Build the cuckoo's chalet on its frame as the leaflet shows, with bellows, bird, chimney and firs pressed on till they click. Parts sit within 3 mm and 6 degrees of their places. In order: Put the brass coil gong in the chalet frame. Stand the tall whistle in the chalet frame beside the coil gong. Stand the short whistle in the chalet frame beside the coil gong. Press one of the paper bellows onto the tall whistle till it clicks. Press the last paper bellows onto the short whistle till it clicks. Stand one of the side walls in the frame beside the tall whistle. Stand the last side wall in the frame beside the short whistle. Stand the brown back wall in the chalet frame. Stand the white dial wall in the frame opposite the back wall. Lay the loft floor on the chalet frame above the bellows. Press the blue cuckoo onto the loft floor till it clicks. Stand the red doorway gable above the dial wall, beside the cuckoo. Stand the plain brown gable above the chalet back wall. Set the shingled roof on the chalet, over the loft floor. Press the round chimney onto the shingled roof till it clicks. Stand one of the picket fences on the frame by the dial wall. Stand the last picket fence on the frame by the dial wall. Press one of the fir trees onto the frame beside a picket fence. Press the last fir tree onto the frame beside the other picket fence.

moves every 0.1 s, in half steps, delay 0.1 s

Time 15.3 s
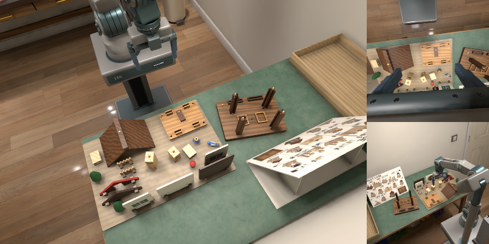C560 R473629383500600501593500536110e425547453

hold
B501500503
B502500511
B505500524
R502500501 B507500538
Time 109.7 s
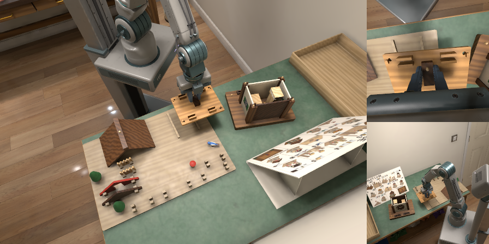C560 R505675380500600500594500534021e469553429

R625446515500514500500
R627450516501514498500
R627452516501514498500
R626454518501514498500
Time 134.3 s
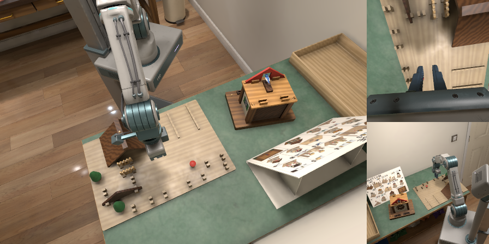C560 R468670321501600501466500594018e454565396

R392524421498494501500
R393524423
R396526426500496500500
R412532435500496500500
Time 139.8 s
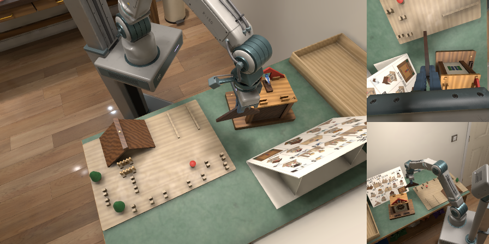C560 R540653353503600500482500598006e480564410

R617472563
R608480560501504498500
R590502549501504498500
R567522536
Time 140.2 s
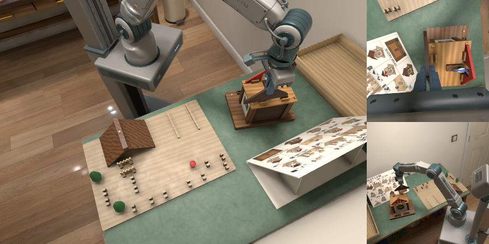C560 R564647365504600500485500599006e491568413

R538534519
R514534508
R502522501
hold
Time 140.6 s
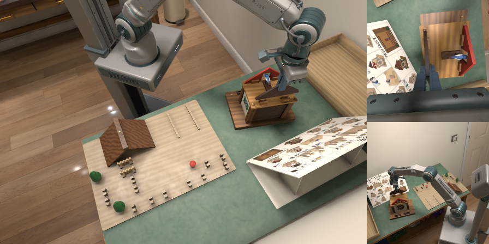C560 R573653370504600501487500599006e497572413

hold
hold
R498510501
R498520501499500502500
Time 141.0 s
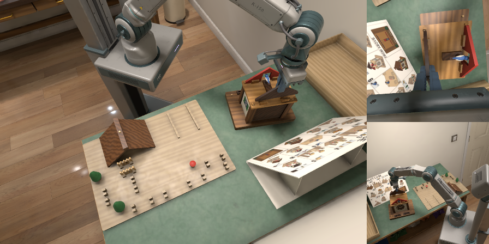C560 R573654370505600500486500599006e497573413

R498526499
R500520500
R496512499
R494506500
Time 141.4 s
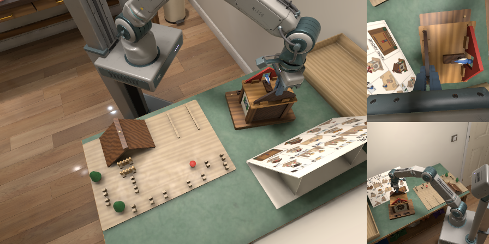C560 R573659370504600500487500599006e498574412

R496504499499500502500
R500504500499500504500
R500506500498500508500
R502508501
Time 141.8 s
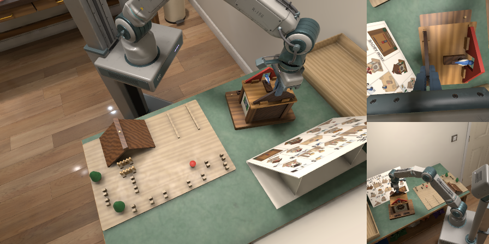C560 R573659370503600500487501599006e499574412

R500506500501500504500
R500502500
hold
hold
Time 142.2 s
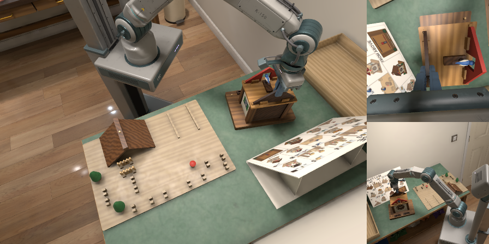C560 R573660370500600500487500599006e500575412

R500500500500500500510
R500500500500500500506
hold
hold
R498486499
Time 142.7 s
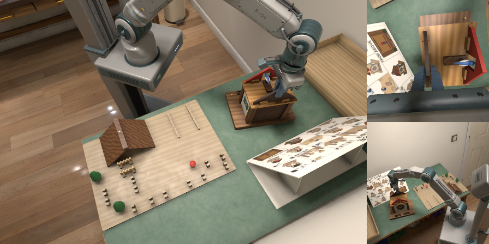C560 R573660370500600500487500599012e500575412

R494460500
R470446497500504500500
R433456493500510500500
R398480487500518500500
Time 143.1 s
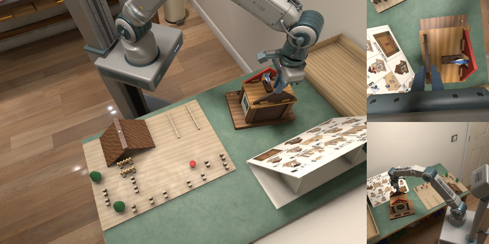C560 R569653370500600500488500599012e498573413

R375500485500524500500
R365512486500530500500
R360518487502532501500
R361520485502536501500
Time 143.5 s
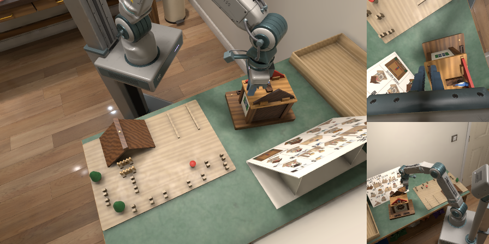C560 R545653367501600499506501600012e483562418

R363520485501538502500
R363520485499540502522
R363518485500542500500
R361518485500544500500
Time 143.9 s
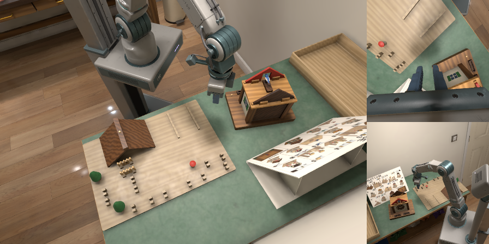C560 R517657365500600500532500595033e470555423

R361518483502544501500
R363520485501544502500
R363520485499544502500
R363520485500542500500
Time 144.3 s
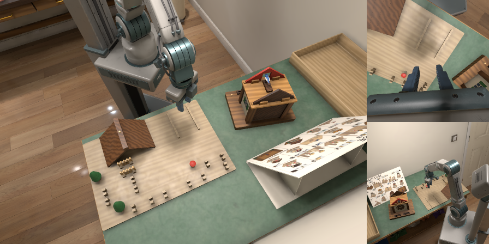C560 R490661362500600500559500581034e460552426

R361518485500542500500
R361518485502540501500
R363520485499538502500
R365522486499534502500
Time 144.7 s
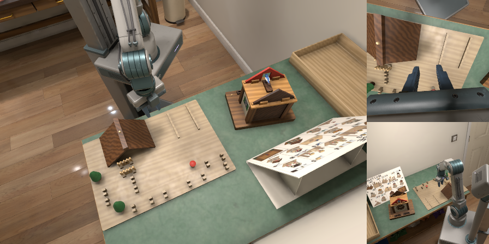C560 R462665359501600501579499561034e454551427

R367522487499530502500
R377526487500524500500
R397534489500518500500
R427542492500512500500
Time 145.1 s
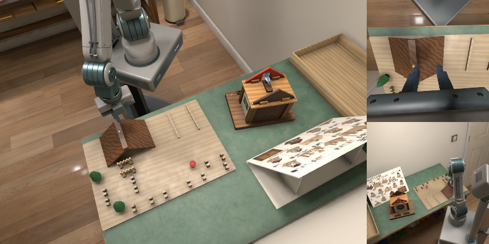C560 R437670357501600500590499544034e450552422

R460546495
R482538497499502502500
R496520501
hold
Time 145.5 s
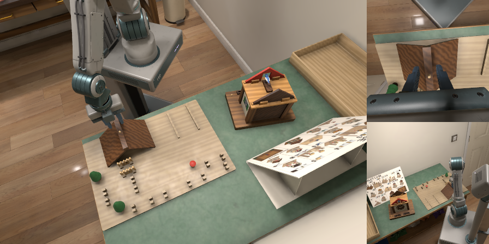C560 R429678356501600500592499540034e448555413

hold
hold
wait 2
R500510500500502500500
R500522500
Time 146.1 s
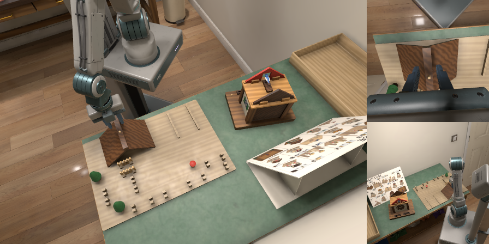C560 R429678356500600500591500540034e448555413

R502534501
R502536501
R500530500
R500520500
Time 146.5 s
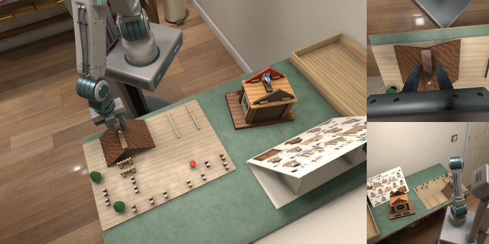C560 R429684356500600500592500540034e448557408

R500510500
hold
hold
R500500500500500500466
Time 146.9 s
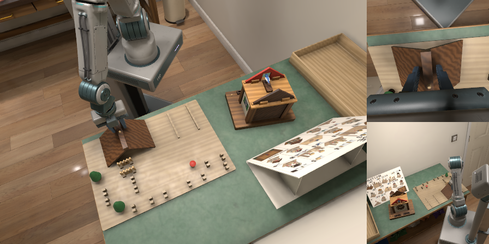C560 R429687356500600500592500540034e448558406

hold
hold
hold
R500498500
R500490500
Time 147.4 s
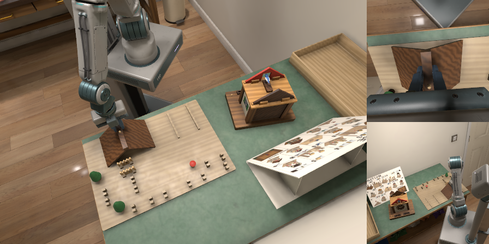C560 R429687356500600500592500540017e448558406

R500480500
R500474500
R500474500
R500482500
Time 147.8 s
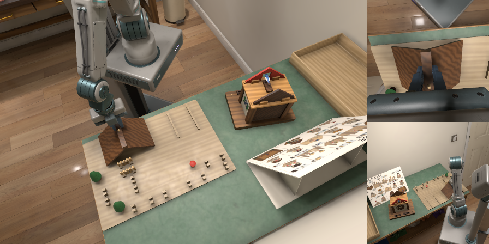C560 R429683356500600500592500540017e448557408

hold
hold
hold
R510476501
R524452505
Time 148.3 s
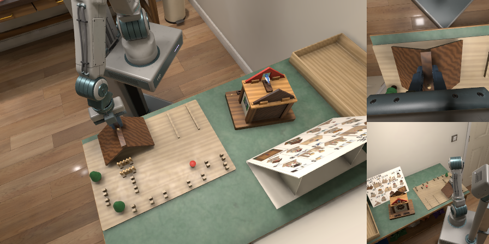C560 R429681356500600500592499540017e448556410

R551436512500502500500
R577440520500504500500
R604444524500504500500
R617448527500504500500
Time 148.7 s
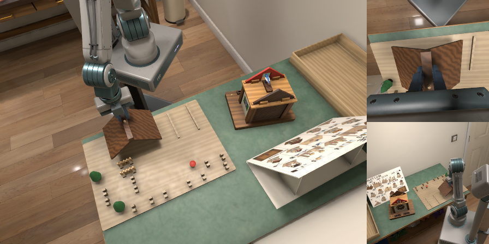C560 R441670359500600500593500538017e450552421

R622450531501506498500
R624452532501508498500
R625452530501508498500
R627450530501508498500
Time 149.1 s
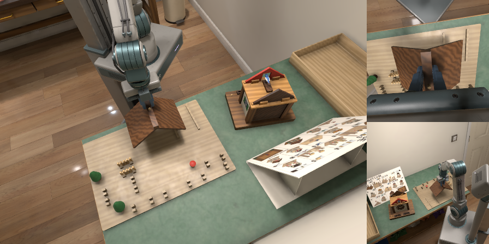C560 R465660365500600500594500534017e451549433

R625450530501508498500
R625450530501508498500
R625450530500508500500
R625450530500508500500
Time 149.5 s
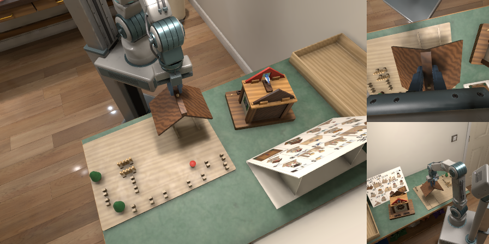C560 R490650370500600501596500528017e453548437

R625452530501508498500
R625452530501508498500
R625452530501508498500
R624452532500508500500
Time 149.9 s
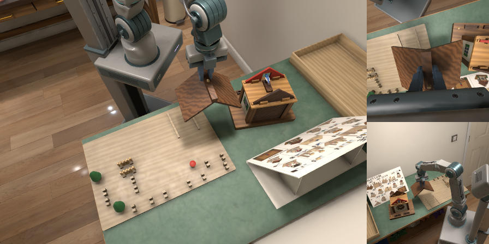C560 R514640376500600501597500523017e458549436

R624452532499508498500
R625452530499508498500
R625456530501508498500
R627464530500506500500
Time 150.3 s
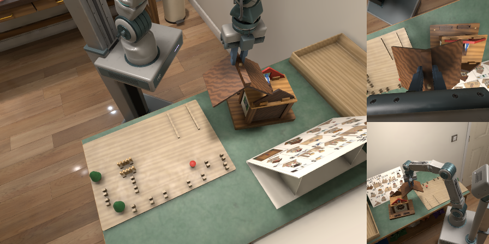C560 R539631382500600500598500517017e469552433

R629480531500504500500
R626498532501504498500
R599538524
R566572515
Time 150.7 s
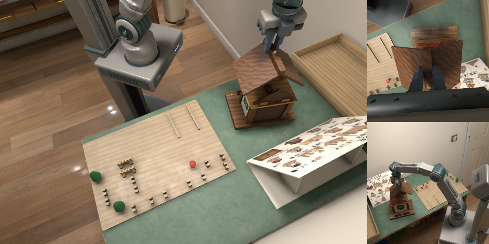C560 R564628388500600501599500514017e485559429

R531586507
R510578503
R498560499
R497540497
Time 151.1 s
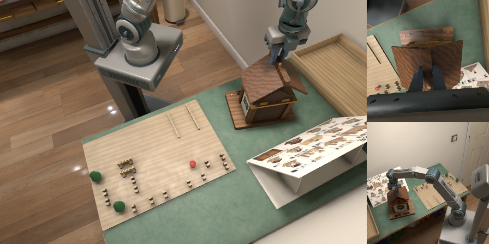C560 R571644390500600501599500514017e494564427

R499520498
hold
hold
hold
R500500500
